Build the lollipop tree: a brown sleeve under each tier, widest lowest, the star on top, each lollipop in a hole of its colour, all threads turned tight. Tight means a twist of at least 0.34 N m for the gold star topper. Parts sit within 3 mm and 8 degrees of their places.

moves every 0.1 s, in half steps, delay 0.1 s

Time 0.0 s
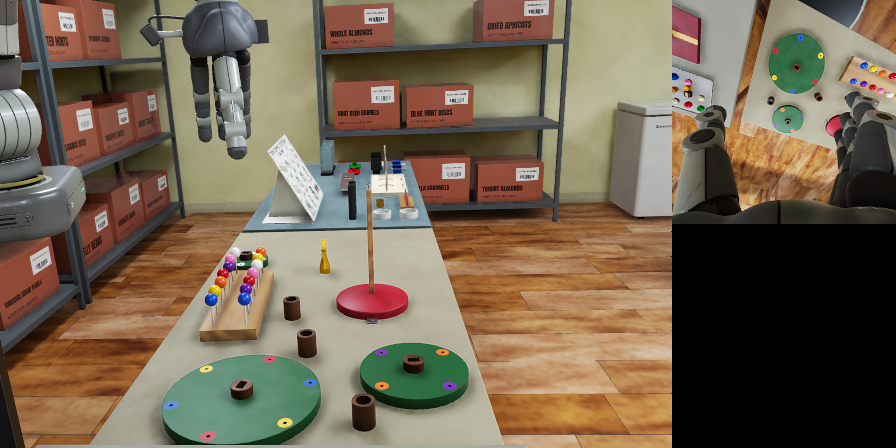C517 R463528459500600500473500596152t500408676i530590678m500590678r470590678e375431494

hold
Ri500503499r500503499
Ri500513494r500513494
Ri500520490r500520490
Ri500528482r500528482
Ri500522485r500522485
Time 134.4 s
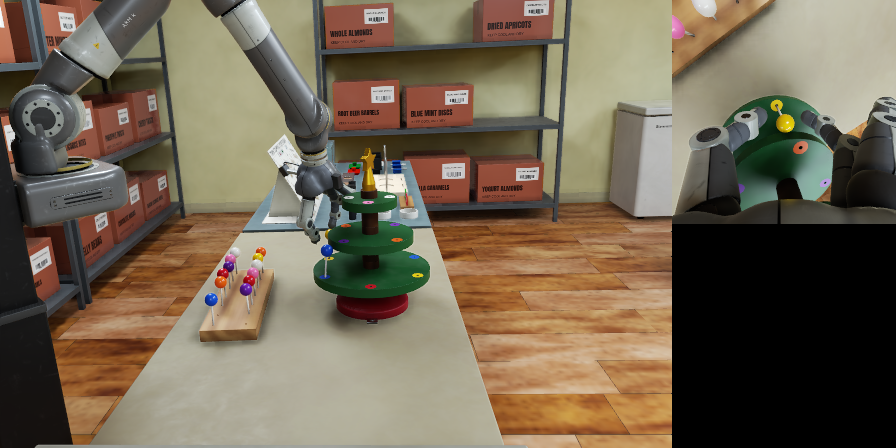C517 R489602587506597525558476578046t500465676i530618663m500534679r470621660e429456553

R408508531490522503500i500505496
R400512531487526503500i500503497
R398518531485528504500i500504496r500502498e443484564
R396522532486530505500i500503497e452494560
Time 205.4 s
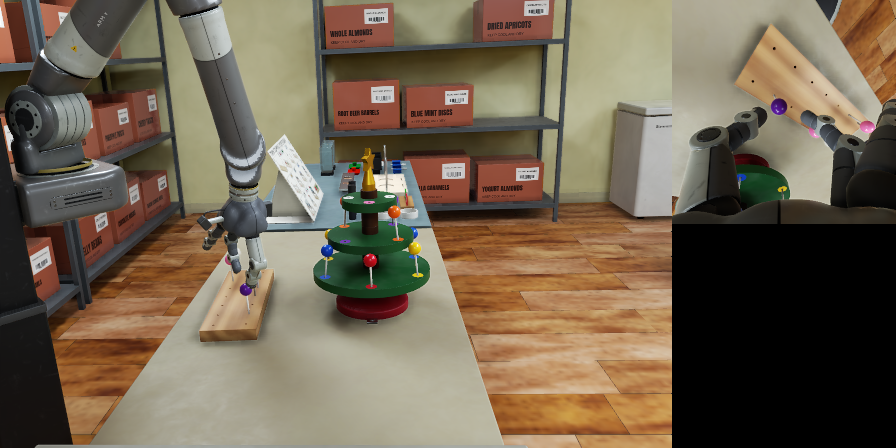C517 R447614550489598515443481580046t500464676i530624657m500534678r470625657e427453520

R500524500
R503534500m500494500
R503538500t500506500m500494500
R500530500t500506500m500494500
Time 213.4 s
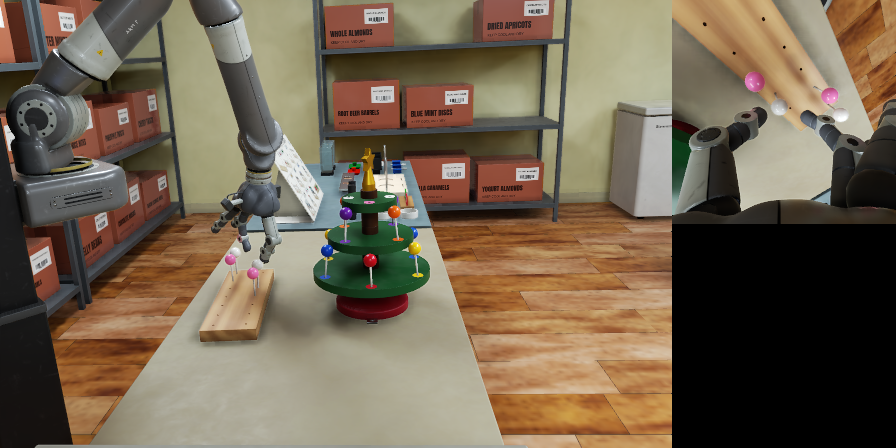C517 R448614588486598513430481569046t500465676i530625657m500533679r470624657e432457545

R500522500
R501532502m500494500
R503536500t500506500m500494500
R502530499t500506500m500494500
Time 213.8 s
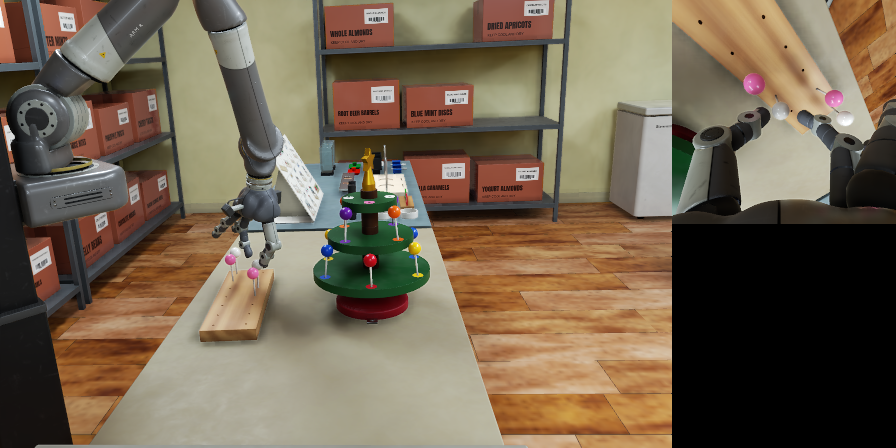C517 R448619588486598513430481569035t500469676i530625657m500528679r470624657e435460546

R500520500t500506500m500494500
R500510500t500506500m500494500
Rt500501499m500498499
Rt500503499i500498502m500493498r500499501
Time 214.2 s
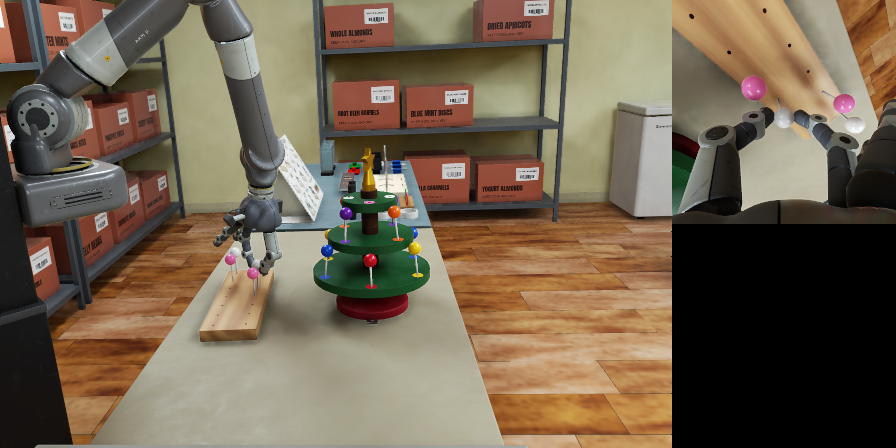C517 R448623588486598513430481569025t500475676i530625657m500523679r470624657e438464548

R500498500t500504498i500493506m500490496r500494505
R500478500m500491497r500491507
R503456500500502500500t500505498i500492506r500492507
R515438496502506499500i500492506r500492506
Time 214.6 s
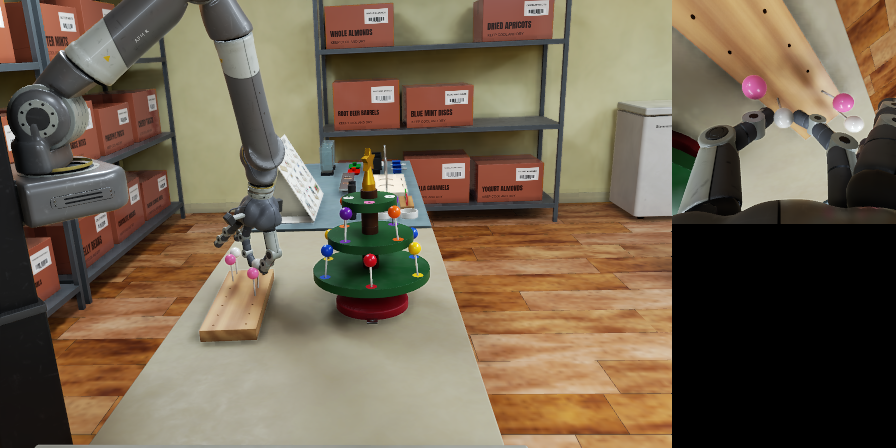C517 R448622588486598513430481569023t500475676i530620661m500522678r470619661e437463547

R528426491502512499500i500492506r500492506
R548416483500522500500i500492505e451452467
R563406479501532502500t500505499i500492505r500494504e447452470
R568402477503536500500e448456472
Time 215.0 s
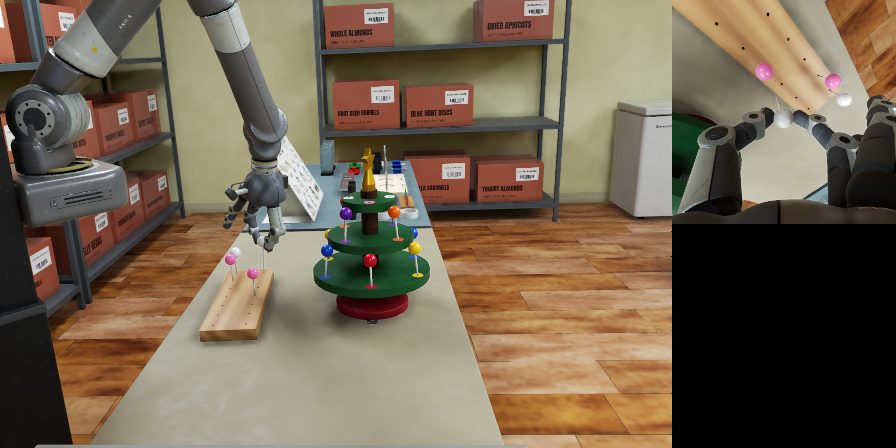C517 R455605586489598515437482576023t500475676i530611668m500522678r470610668e427452540

R570404476502536499500i500493504e450462478
R572406475500536500500
R573408477500536500500r500498501
R576408477500536497500
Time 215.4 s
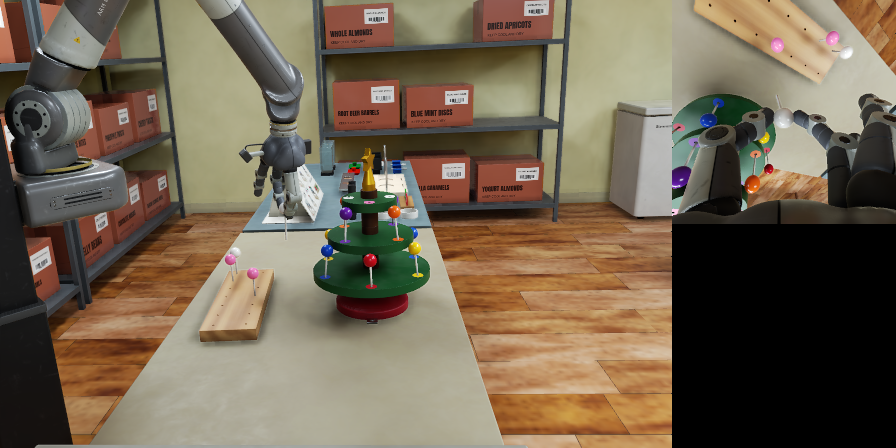C517 R470584581494598518460481590023t500475676i530603673m500522678r470607670e416443535

R577410476500534497500
R579410474499536498500i500499500r500498501
R580416476500536500500
R578424480502532499500
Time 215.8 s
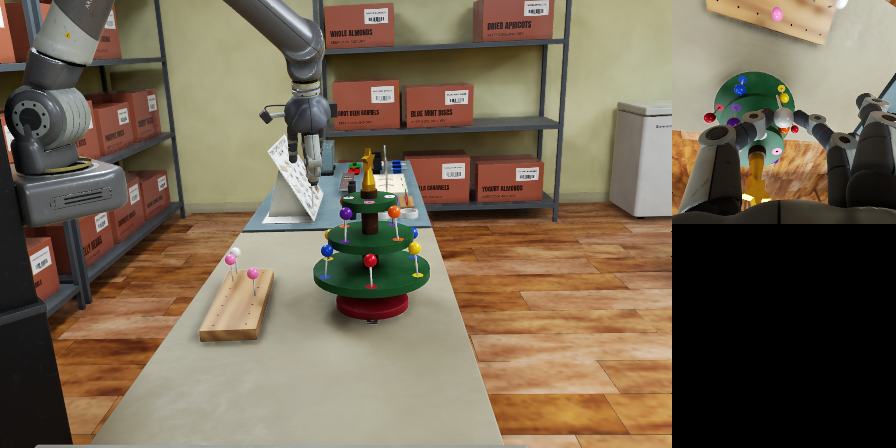C517 R487563575501598519486481597023t500475676i530601673m500522678r470605672e410440535

R572438482499528498500r500498501
R556460487499518498500
R538482493
R519496495499502498500r500498501
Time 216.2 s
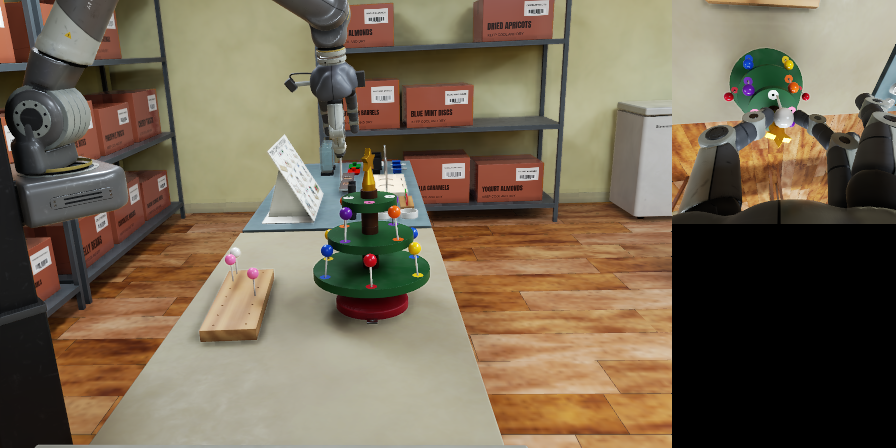C517 R503549571505598519506481598023t500475676i530600673m500522678r470603673e412441535

hold
hold
hold
hold
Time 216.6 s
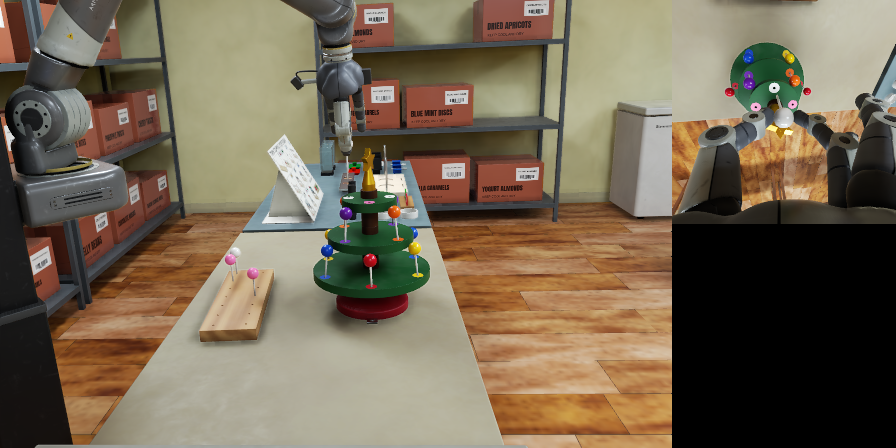C517 R505549571506598518507481598023t500475676i530600673m500522678r470601673e413442535

hold
hold
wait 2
R500514500
R500528500
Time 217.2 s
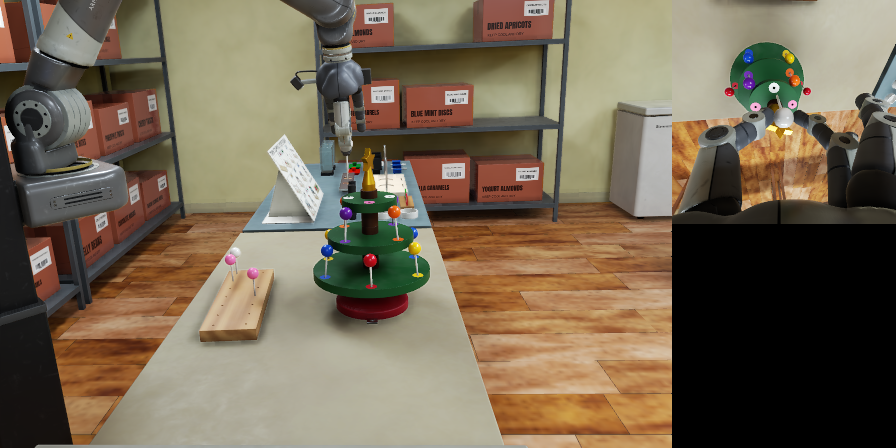C517 R505549571506598518507481598023t500475676i530600673m500522678r470601673e413442535

R500536500
R500540500498500501500
R498534501
R498524501
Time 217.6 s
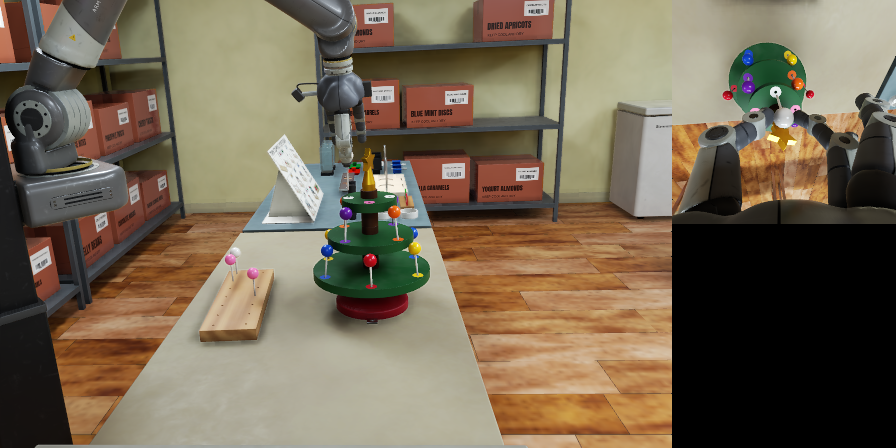C517 R505556571506598518507482598023t500475676i530600673m500522678r470601673e416444536

R499518498
R499516498
R500516500
R500514500
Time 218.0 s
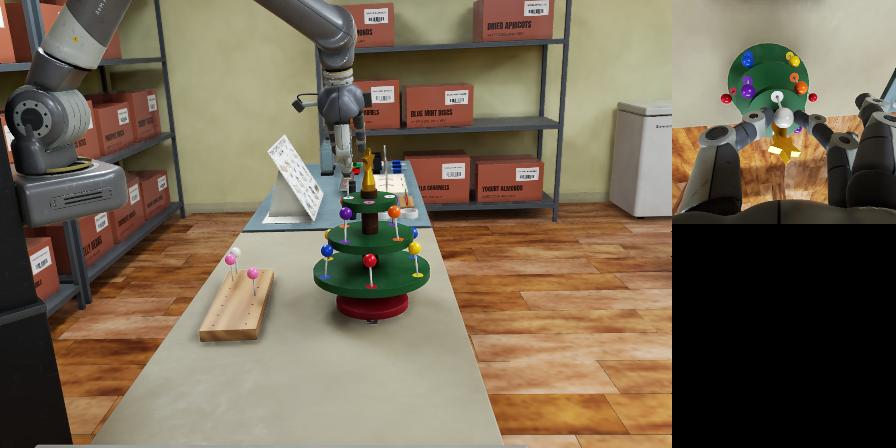C517 R505561571506598517507482598023t500475676i530600673m500522678r470601673e418445536

R500508500
hold
hold
R496500501501500494500t500504499m500494499r500499500
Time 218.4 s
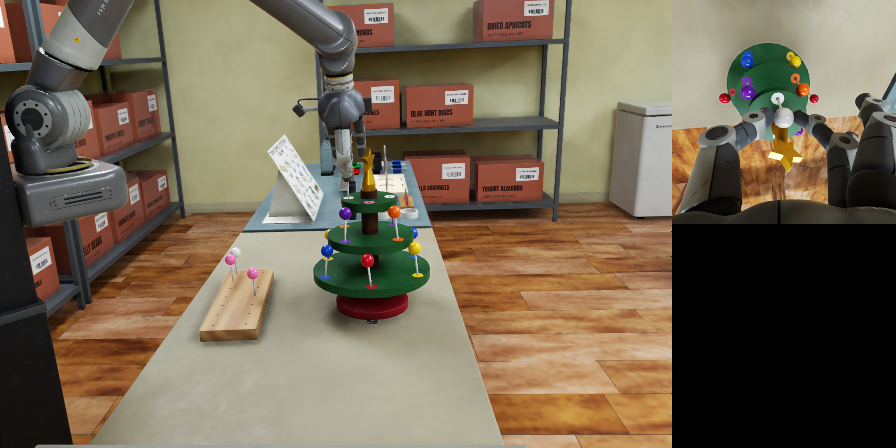C517 R505563571506598517507482598023t500475676i530600673m500522678r470601673e419446536

R491502502500500490500t500501500m500498500
R490500500500500490500t500499500m500501500r500501500
R494500499499500493500t500498500m500502500r500501500
Rt500496500m500503500
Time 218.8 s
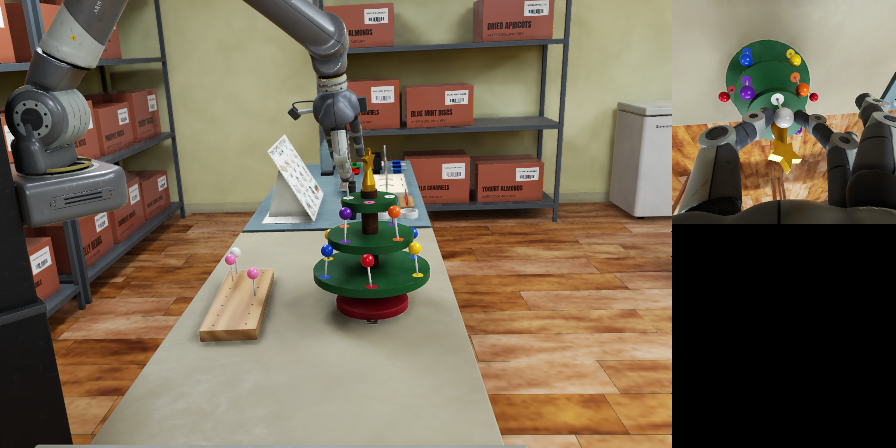C517 R504563571511598518506482598025t500474676i530600673m500523679r470601673e416443536

R500498500t500495500m500504500
R499488498t500491500i500512493m500509500r500511493
R496482498i500518489r500515490
R486490501i500519488r500516489
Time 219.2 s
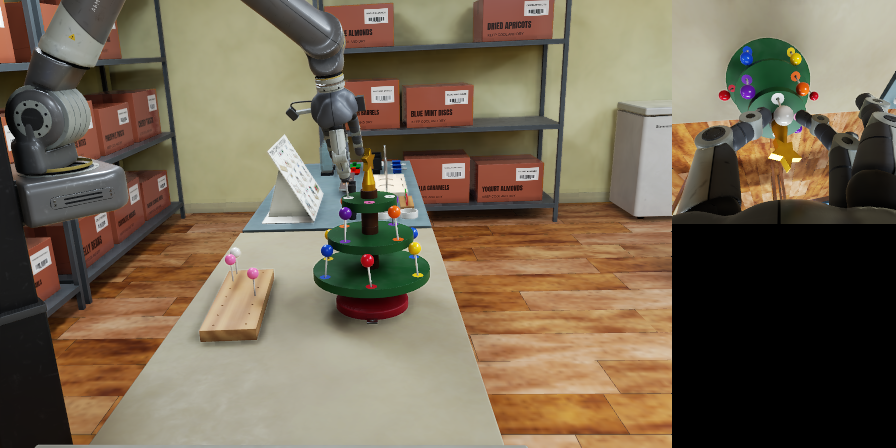C517 R504562571513598517506482598035t500469676i530602672m500527679r470603673e414443536

R471504508500504500500i500513491m500503499r500514490
R446522519500518500500i500508494r500509493
R424538526500534500500r500506495
R418544531499546498500i500503497
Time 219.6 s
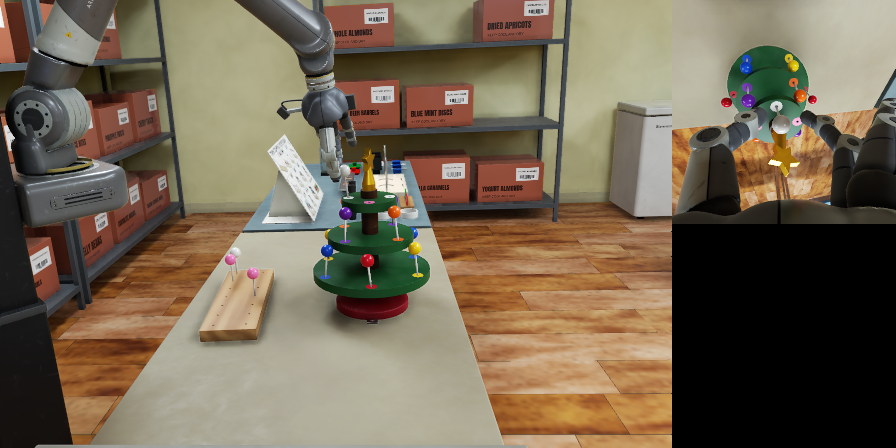C517 R497563573513598517512482598046t500464676i530622660m500533678r470621660e410440537

R420544531499550498500r500502498
R425544530500548500500
R432542527500546500500
R437540526500544500500
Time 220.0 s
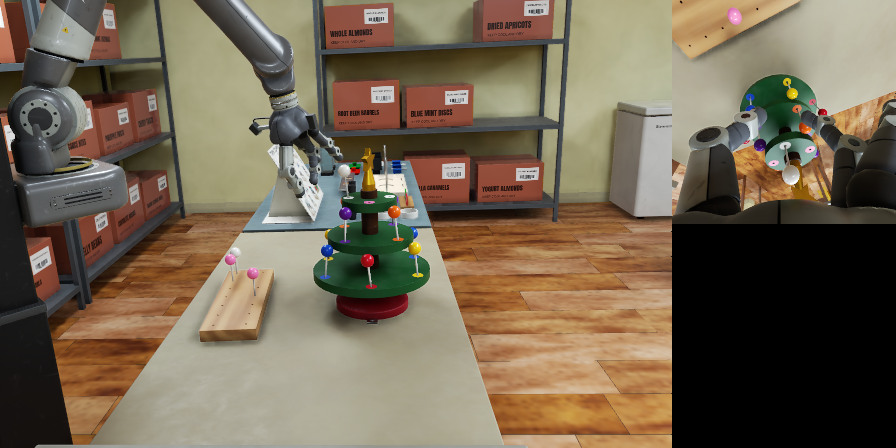C517 R479573579519598511546481587046t500464676i530625657m500534678r470624657e401436545

R438538525500542500500
R441538525499540498500
R443538524499540498500
R443540524498540501500
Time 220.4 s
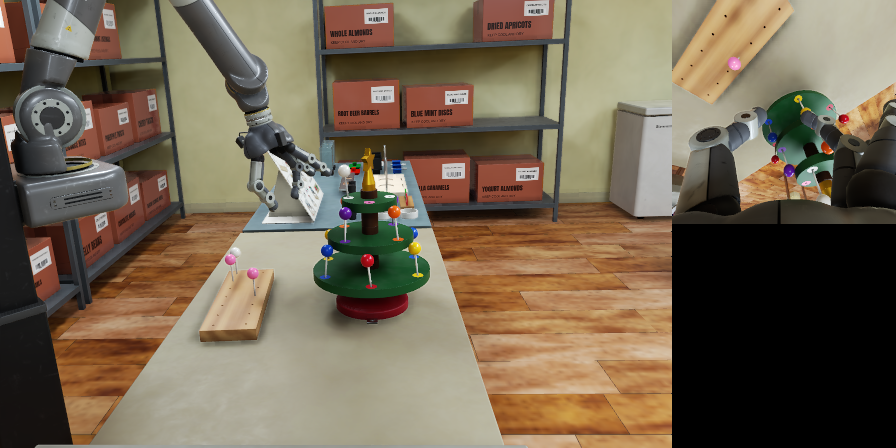C517 R466582585522597504571481567046t500464676i530625657m500534678r470625657e397436555

R443540524498540501500
R444540526500540500500
R444540526499540498500
R438546528499544498500
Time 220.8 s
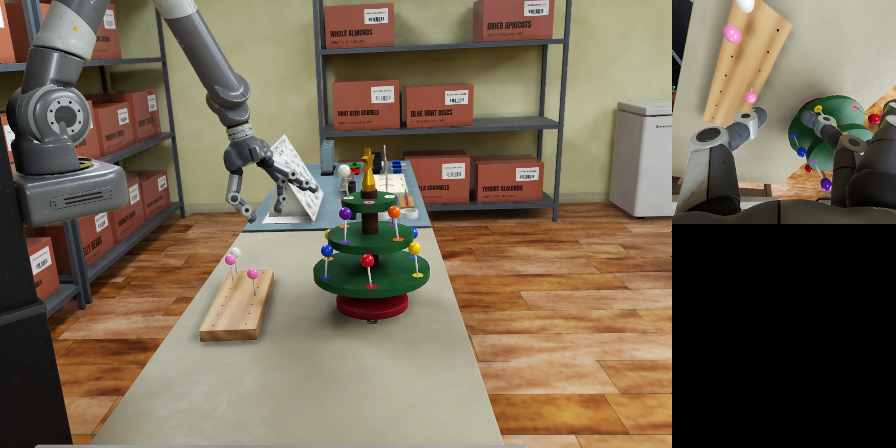C517 R453591590522597496589481542046t500464676i530625657m500534678r470625657e393439569

R430556534500552500500
R427562533500556500500
R429566532498556501500
R440560527498548501500
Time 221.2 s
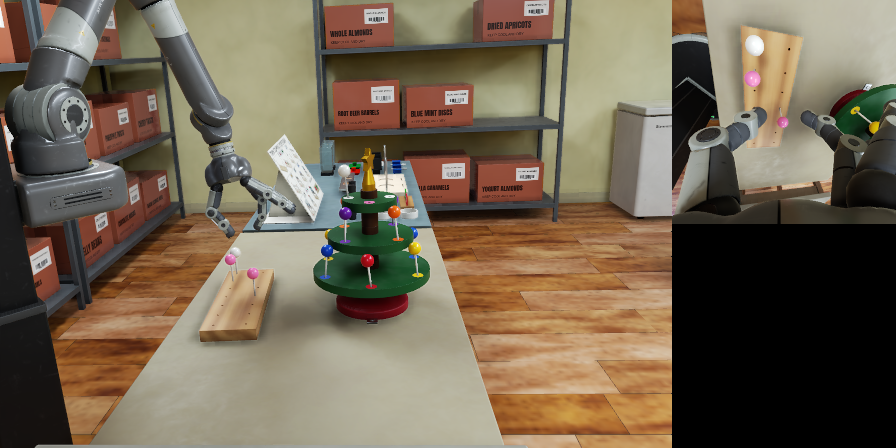C517 R438603597519597487598481505046t500464676i530625657m500534678r470625657e385447588

R462546517500532500500
R483528508500518500500
R494512502501508502500
hold
